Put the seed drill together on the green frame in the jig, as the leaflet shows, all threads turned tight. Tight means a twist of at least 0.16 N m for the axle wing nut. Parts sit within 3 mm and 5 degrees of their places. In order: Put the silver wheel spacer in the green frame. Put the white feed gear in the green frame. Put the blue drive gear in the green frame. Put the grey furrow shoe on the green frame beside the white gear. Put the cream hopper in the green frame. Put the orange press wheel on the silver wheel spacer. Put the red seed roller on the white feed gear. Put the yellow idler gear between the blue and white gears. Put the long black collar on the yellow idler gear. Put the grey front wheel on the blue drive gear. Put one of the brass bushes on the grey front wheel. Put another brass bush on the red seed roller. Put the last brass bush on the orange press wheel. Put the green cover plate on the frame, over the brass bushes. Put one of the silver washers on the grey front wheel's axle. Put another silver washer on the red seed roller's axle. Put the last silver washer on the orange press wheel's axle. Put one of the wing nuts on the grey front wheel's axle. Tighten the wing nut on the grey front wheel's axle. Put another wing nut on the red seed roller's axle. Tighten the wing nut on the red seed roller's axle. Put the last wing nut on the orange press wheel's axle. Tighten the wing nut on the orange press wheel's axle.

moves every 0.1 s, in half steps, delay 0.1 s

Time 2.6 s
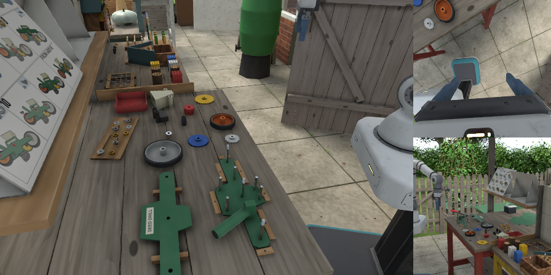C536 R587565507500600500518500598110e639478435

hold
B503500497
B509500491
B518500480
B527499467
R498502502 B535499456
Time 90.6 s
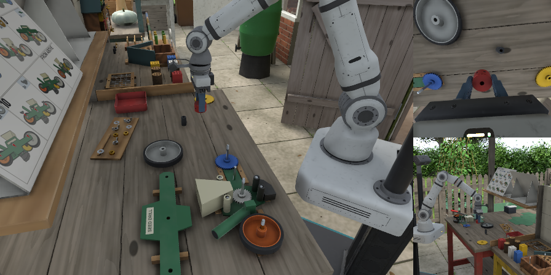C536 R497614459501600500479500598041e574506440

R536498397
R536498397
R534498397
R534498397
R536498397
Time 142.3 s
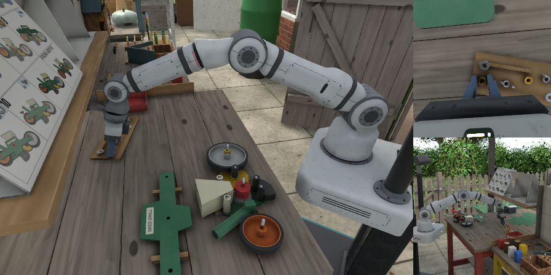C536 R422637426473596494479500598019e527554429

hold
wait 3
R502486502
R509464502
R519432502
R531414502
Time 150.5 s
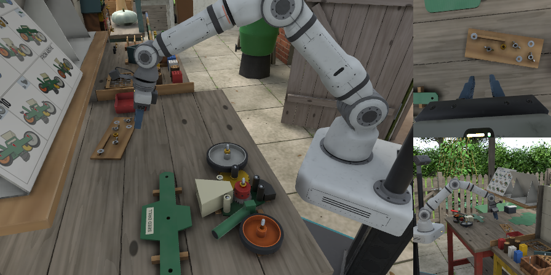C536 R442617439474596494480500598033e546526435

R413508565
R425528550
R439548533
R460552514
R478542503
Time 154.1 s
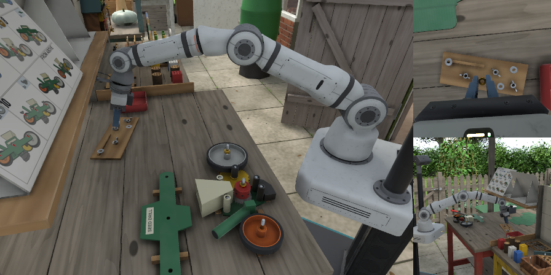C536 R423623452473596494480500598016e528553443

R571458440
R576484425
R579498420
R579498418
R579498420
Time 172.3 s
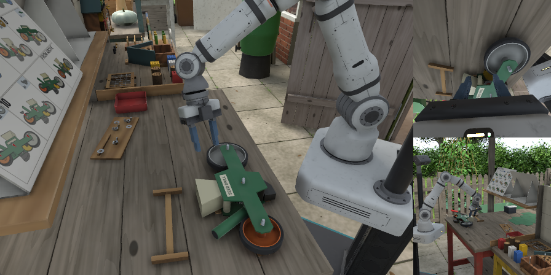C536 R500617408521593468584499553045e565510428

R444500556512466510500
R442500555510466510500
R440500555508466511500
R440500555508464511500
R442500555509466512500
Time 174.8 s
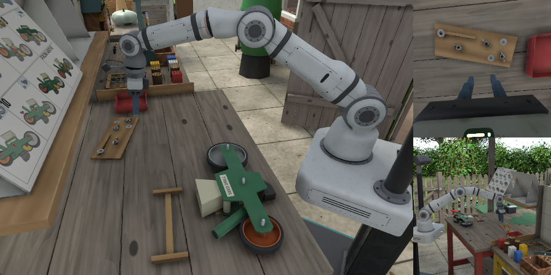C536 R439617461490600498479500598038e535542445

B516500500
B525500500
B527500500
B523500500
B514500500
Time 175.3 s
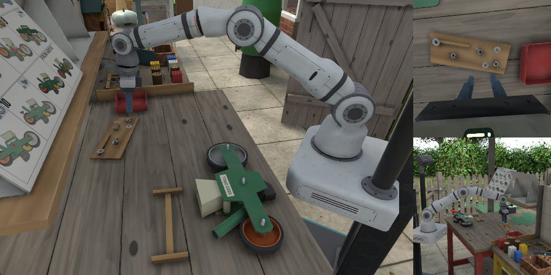C536 R431617466490600498479500598038e527542450

hold
hold
hold
hold
R498512500
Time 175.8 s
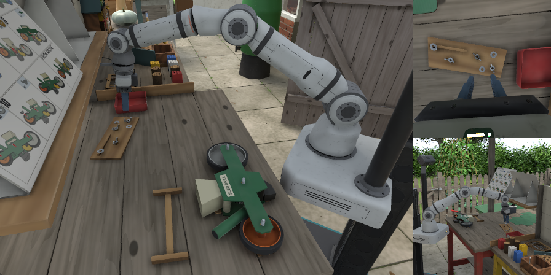C536 R428617468490600498479500598038e524542452

R498526498
R496546499
R494554499
R496550499
R496536499
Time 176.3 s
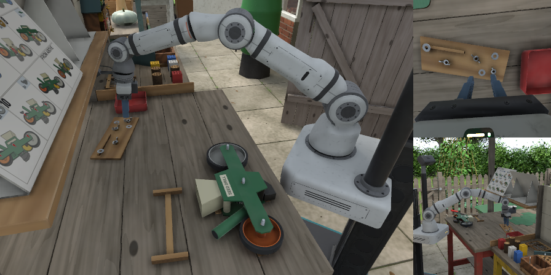C536 R427625467491600498479500598038e522545452

R498522500
R498512500
R500504500
hold
hold
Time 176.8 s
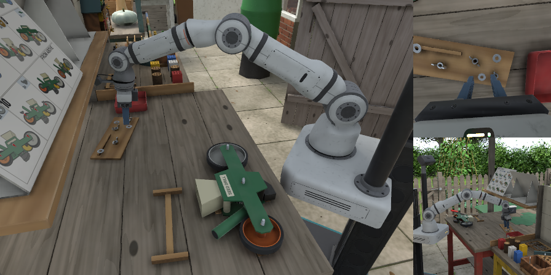C536 R427631467490600498479500598038e520548452

hold
R500500500
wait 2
R500510500500500500492
R500520500
R500528498
R498526498
R498520498
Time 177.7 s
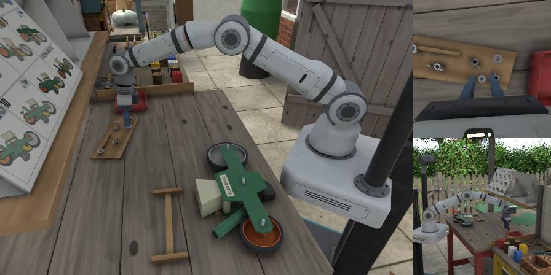C536 R426635467490600498479500598030e520549452

R498512500
hold
hold
R500502500500500500470
hold
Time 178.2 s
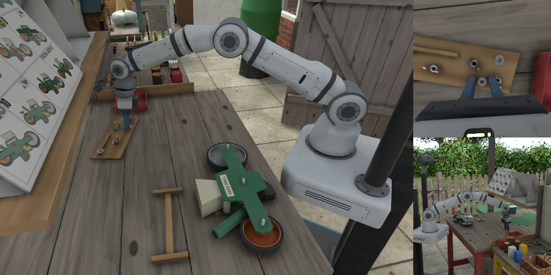C536 R426638467490600498479500598030e519551452

hold
hold
hold
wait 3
R502488502
R507470503
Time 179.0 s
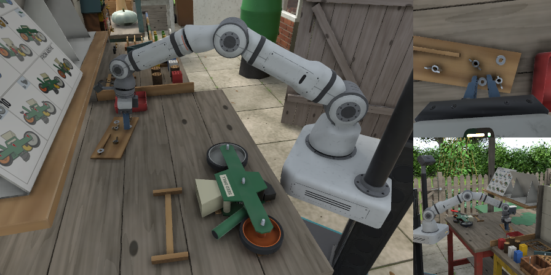C536 R426637467490600498479500598021e519551452

R517440503
R529420502
R545416493
R563428479
R577454459
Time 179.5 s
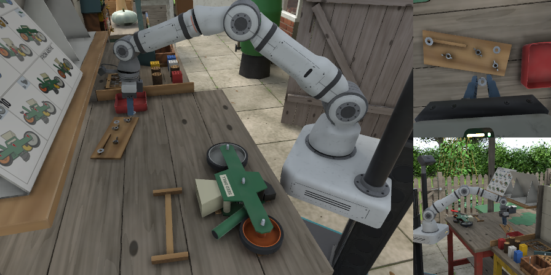C536 R434621467490599498479500598021e526539451

R587478447
R590492443
R590496441
R590496441
R590496441
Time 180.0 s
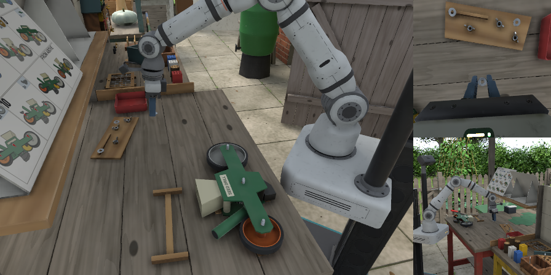C536 R457616453490599498479500598021e544518444

R592496440
R592496440
R590496443
R590496443
R590496441
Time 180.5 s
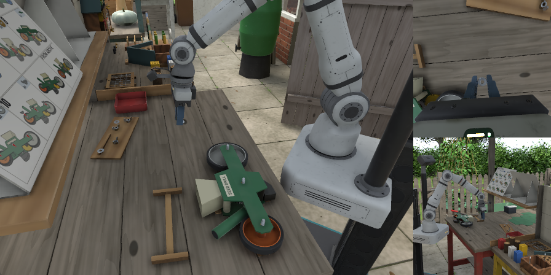C536 R481615437490599498479500598021e563506437

R590496441
R588496441
R586496443
R581496448
R570498455
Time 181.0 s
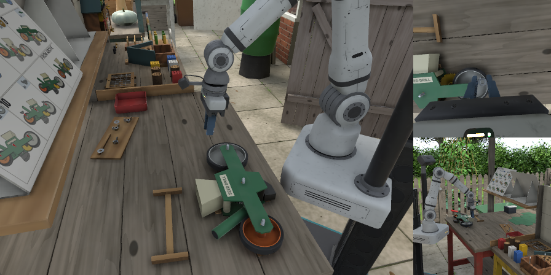C536 R505614422490599499479499598021e582499433

R550502465
R534506477
R518510488
R507510496
R500506500
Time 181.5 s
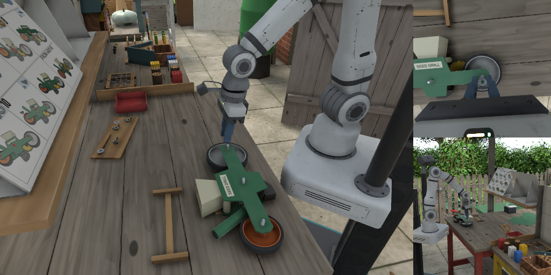C536 R516615415490600498479500598021e591497432

R500502500
hold
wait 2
R500510500
R500522500
R500524500
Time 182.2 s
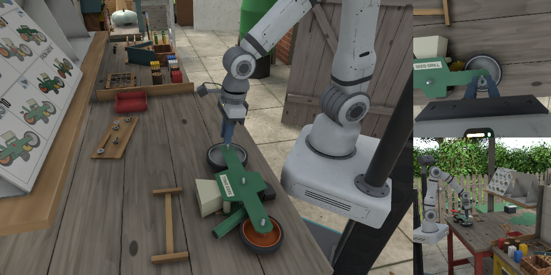C536 R516616415490600498479500598021e590497432

R500520500
R502514500
R500512500
hold
hold
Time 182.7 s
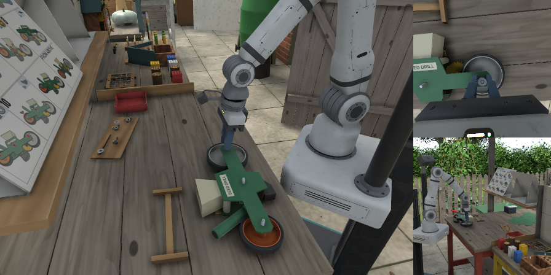C536 R516622415490600498479500598021e586498431

hold
R500506500
R500512500
R500514500
R500512500
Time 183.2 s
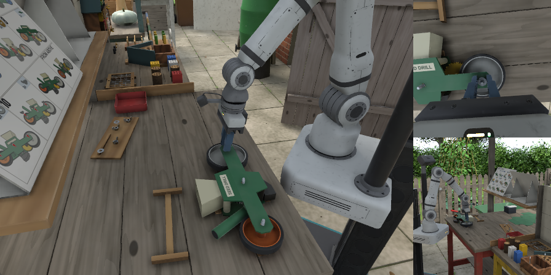C536 R516623415490600498479500598021e585498431

hold
hold
hold
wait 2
R500500500500500500511
hold
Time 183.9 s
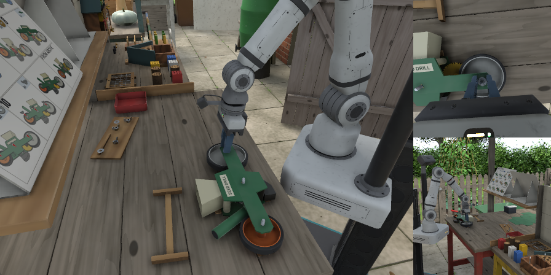C536 R516624415490600498479500598021e584499431

hold
hold
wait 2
R502484500
R498468500
R489460506
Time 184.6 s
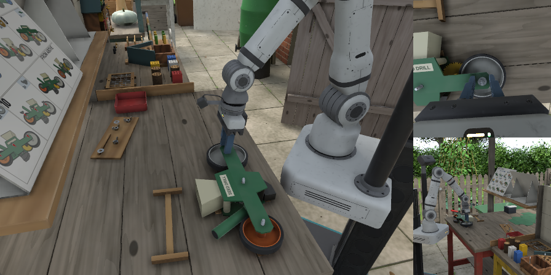C536 R516623415490600498479500598032e585498431

R473466516500500502506
R450480533
R428494548499500504500
R412500557499500504500
R404500561499500504500
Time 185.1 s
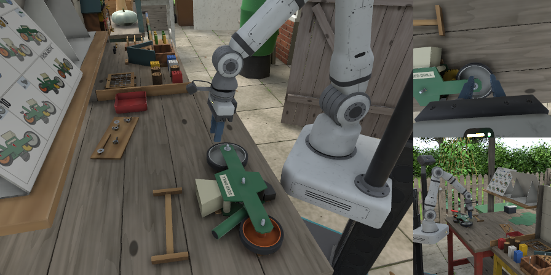C536 R506617421489599498479500598038e583499433

R404500561499500506500
R402500561
R404500561501500506500
R404500561499500506500
R405500563499500506500
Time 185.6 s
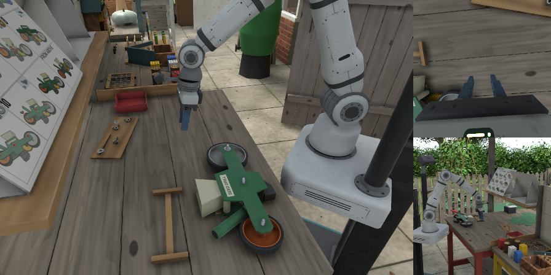C536 R480617437485599497479500598038e565505437

R405500563499500506500
R402500561499500506500
R404500561499500506500
R404500561
R404500561501500506500
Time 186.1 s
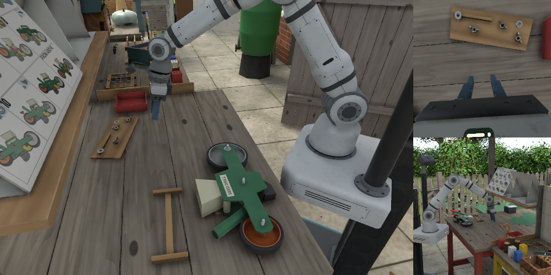C536 R454617453480598495479501598038e547516445

R404500561499500506500
R404500561499500506500
R404504561499500506500
R407512556499500506500
R423532541
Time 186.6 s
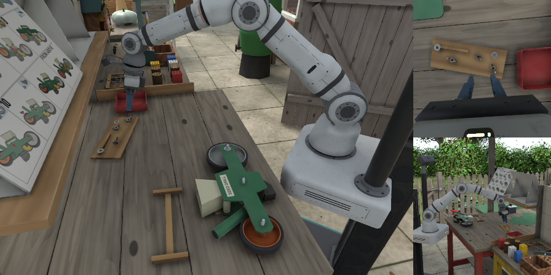C536 R428617469476597494479500598038e529535453

R440552525501500504500
R461554510
R480542502
R491526498
R495516497
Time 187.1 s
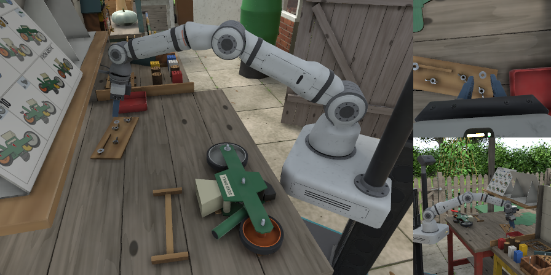C536 R414629476475597494479500598038e518555457

R498508498
hold
hold
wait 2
R498510500500500500492
R494522501
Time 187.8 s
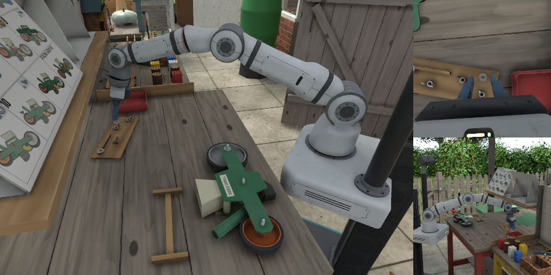C536 R413631475474596494479500598038e517556457

R492528502
R494526501
R496518499
R496510499
hold
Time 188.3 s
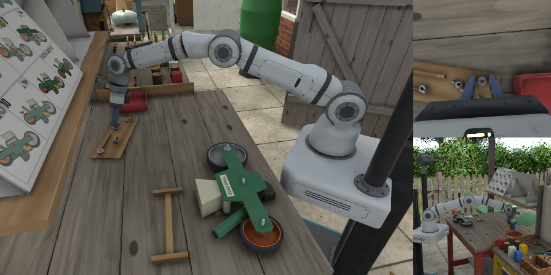C536 R412637475474596494479500598030e516561458

R500502500
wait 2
R500502500500502500497
hold
R500502500500500500500
R500502500500500500497
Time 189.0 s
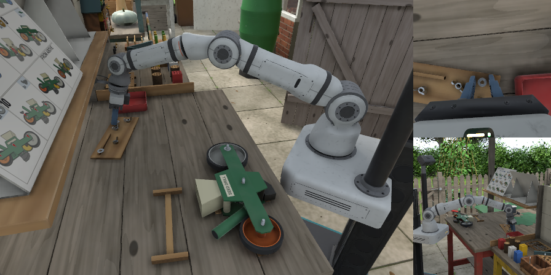C536 R412637475474596494480500598027e515561458

hold
R500502500500500500497
hold
R500502500500500500497
hold
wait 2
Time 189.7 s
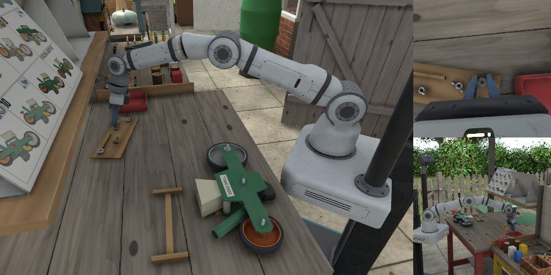C536 R412637475474596494480500598021e515561458

hold
R504490501500500500490
R509474502500500500490
R516458501500500500490
R525454495
R543470479
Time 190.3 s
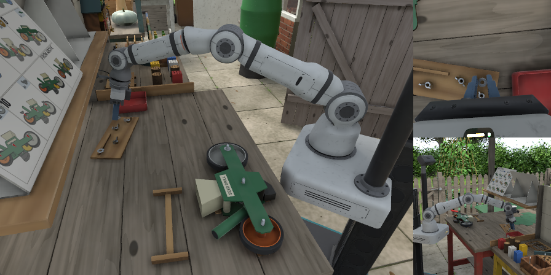C536 R414631475474596494480500598020e517557457

R560488463
R574496452
R581498448
R576500454
R563506460
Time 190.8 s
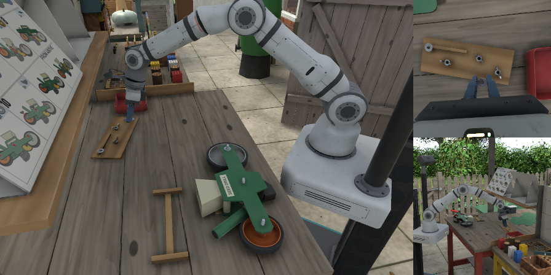C536 R432629465473596494480500598020e529535452

R541524473
R521538485
R507542496
R502536500
R500524500
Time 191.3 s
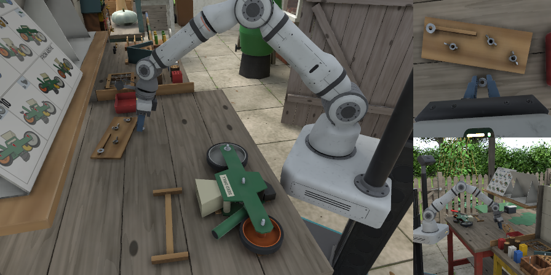C536 R439636460474596494479500598020e533530449

R500516500500500500511
hold
hold
hold
hold
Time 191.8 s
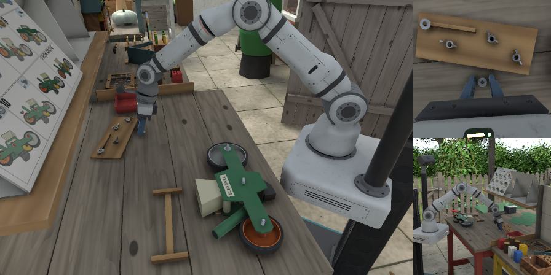C536 R439639460474596494479500598031e531532450

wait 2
R502498502501500496500
R504496501502500491500
R504498499503500483500
R506498501505500476500
R507500503505500476500
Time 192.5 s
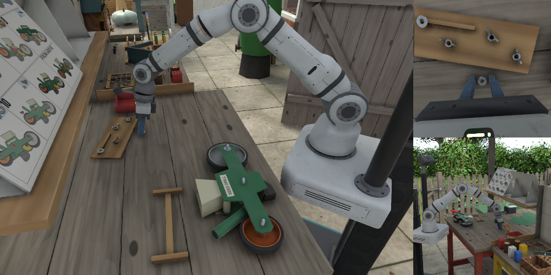C536 R440639460483598496479501598031e530533449

R509502502506500478500
R506502501505500483500
R504502499501500487500
R502500500500500492500
R502500500501500494500
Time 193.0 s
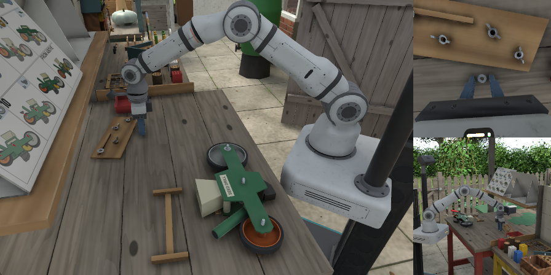C536 R442639461499600500479500598031e525539448

hold
hold
hold
R500504500
R498508500
hold
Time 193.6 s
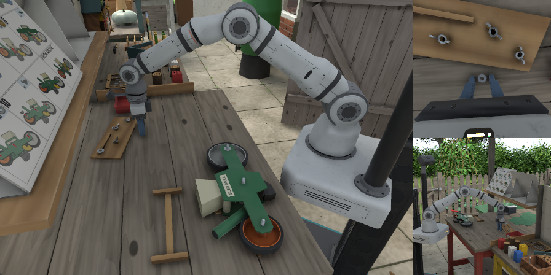C536 R442639461501600500479500598031e524541448

hold
R500502498500500500469
hold
hold
hold
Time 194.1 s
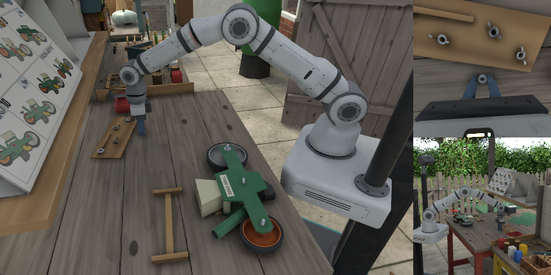C536 R442640460501600500479500598021e524541448

hold
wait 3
R500486502
R500466502
R502436500
R507414493
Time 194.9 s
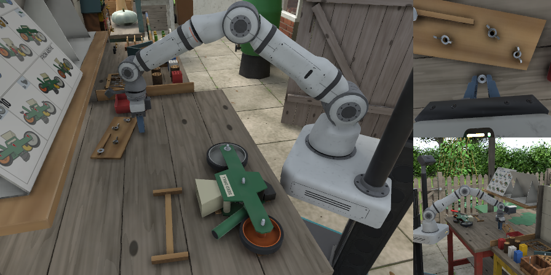C536 R442635461501600500479500598020e525540448

R523408475
R544420456
R563448438
R572476426
R578492421
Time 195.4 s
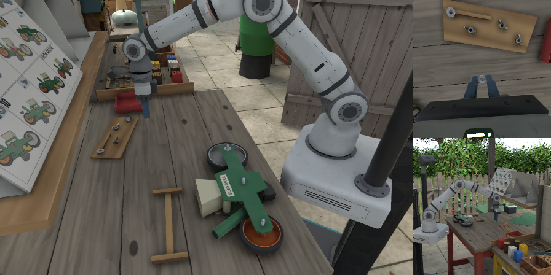C536 R452616450501600500480500598020e536525443

R579494420
R580496422
R578496423
R578496421
R579494420
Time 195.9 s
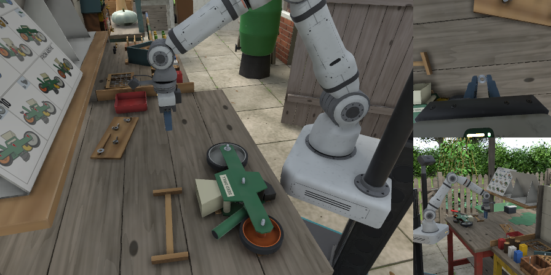C536 R473615430501600500480500598020e552512434

R579494420
R578496421
R578496421
R578496423
R580496422
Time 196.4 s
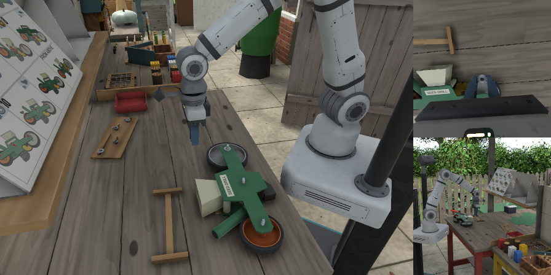C536 R494614409501600501480499598020e568504427

R578496421
R578494421
R576494423
R571496428
R562498436
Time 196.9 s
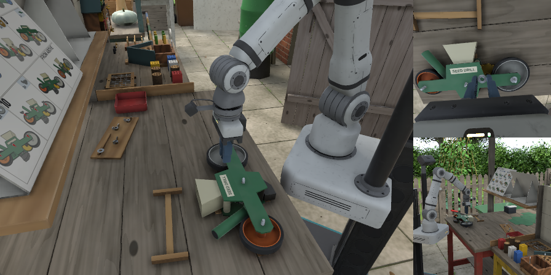C536 R515613388500600501479499598020e581500423

R547500451
R532504467
R517508482
R507512493
hold
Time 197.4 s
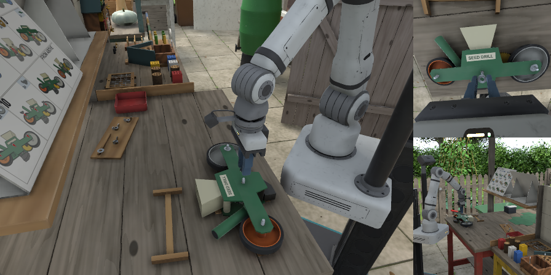C536 R525614379501600501479500598020e586499421

hold
hold
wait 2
R500512502
R500526502
R498530502
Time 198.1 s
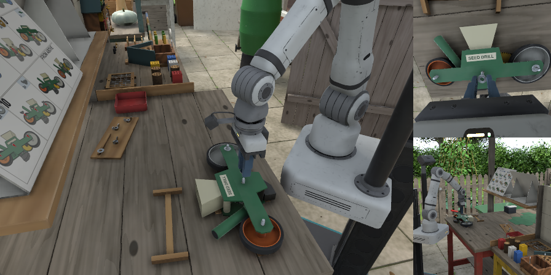C536 R525615379501600500479500598020e585499420

R498524500
R500518500
R500512500
R500506500
R500506500
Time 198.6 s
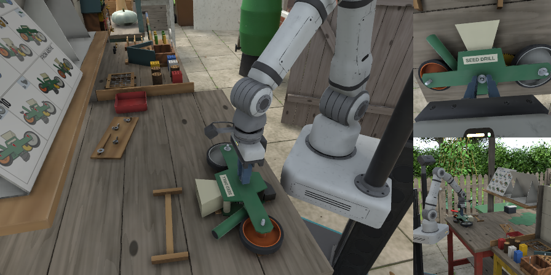C536 R525621379501600500479500598020e581501418

hold
hold
R500504500
R500512500
R500514500
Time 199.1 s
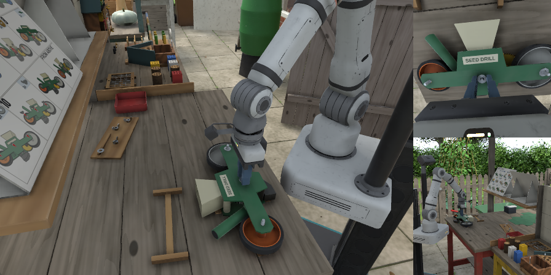C536 R525622379501600500479500598020e581501418

R500512500
hold
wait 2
R500500500500500500511
hold
hold
